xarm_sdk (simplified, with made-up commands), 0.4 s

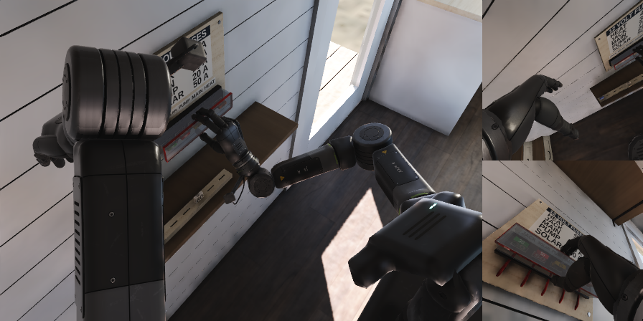R 643 -213 181, 100 1 3, -3 -1 100, 44, tips 15 16 124, 24 75 125, 7 75 125, -10 43 56, -22 42 51. L 448 149 507, 0 0 -100, -100 0 0, 96, tips 15 12 123, 21 -106 124, 4 -106 125, -13 -107 122, -28 -104 102. Base. Camera 128 289 906, 38 -51 -77, -79 -61 1
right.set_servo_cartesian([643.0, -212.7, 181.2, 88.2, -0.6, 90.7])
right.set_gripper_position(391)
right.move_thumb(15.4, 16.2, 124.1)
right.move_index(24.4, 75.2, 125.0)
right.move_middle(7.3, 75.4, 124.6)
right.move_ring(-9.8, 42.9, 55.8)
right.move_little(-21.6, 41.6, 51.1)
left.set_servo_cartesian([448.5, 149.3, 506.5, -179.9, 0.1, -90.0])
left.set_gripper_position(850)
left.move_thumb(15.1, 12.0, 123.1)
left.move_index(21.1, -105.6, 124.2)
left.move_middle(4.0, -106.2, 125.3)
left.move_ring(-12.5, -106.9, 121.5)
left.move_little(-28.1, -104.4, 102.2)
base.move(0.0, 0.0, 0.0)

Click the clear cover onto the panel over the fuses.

right.set_servo_cartesian([641.8, -212.2, 181.7, 88.1, -0.4, 90.5])
right.set_gripper_position(419)
right.move_thumb(15.4, 14.9, 124.1)
right.move_index(24.0, 77.8, 125.4)
right.move_middle(7.3, 76.5, 124.7)
right.move_ring(-9.9, 42.3, 56.0)
right.move_little(-21.2, 41.6, 51.1)
left.set_servo_cartesian([453.9, 149.9, 504.6, -180.0, 0.0, -90.0])
base.move(0.8, 0.1, 0.1)
